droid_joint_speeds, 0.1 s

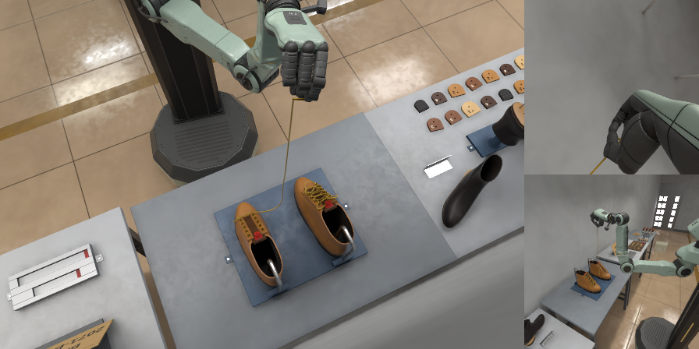R joints -34 84 93 -38 -92 -11, 719 255 648, 74 -19 -65, 67 14 73, 0, tips 22 48 128, 25 63 131, 8 54 76, -14 52 67. Torso joints 460. Camera 1082 100 1236, -38 8 -92, 23 97 -2

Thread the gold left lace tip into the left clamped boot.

[0.05, -0.59, 0.54, 0.01, 0.08, 0.04, 1.00, 0.000, 0.000, 0.000, 0.000, 0.000, 0.000, 0.000, 0.000, 0.000, 0.000, 0.000, 0.000, 0.000]
